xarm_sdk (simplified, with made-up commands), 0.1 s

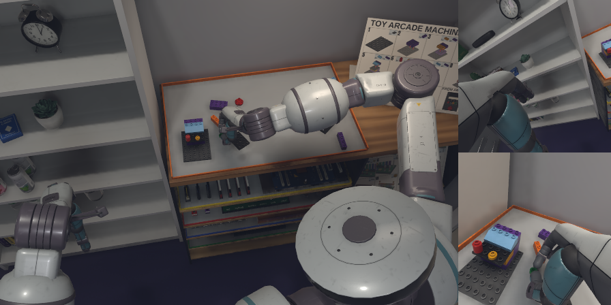R 768 -32 39, 13 29 -95, 95 -31 3, 0, tips 25 43 133, 27 72 136, 9 54 83. L 561 472 274, 0 0 -100, -100 0 0, 119, tips 21 14 152, 30 -130 154, 6 -130 154. Camera 28 340 1183, 49 -26 -83, -47 -88 0
right.set_servo_cartesian([767.6, -32.2, 38.5, 178.1, -18.4, 72.4])
right.set_gripper_position(0)
right.move_thumb(24.5, 43.1, 132.8)
right.move_index(26.8, 71.9, 135.8)
right.move_middle(8.7, 54.1, 82.6)
left.set_servo_cartesian([561.4, 472.3, 274.1, 179.9, 0.0, -90.0])
left.set_gripper_position(850)
left.move_thumb(21.4, 13.5, 151.9)
left.move_index(29.9, -129.6, 153.6)
left.move_middle(5.8, -130.1, 154.5)

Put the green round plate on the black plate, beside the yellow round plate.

right.set_servo_cartesian([766.4, -49.6, 39.8, 178.0, -9.7, 73.4])
right.move_thumb(25.0, 45.8, 131.8)
right.move_index(27.0, 69.2, 134.6)
right.move_middle(8.7, 54.1, 82.5)
left.set_servo_cartesian([561.4, 472.6, 274.4, 180.0, 0.0, -90.0])
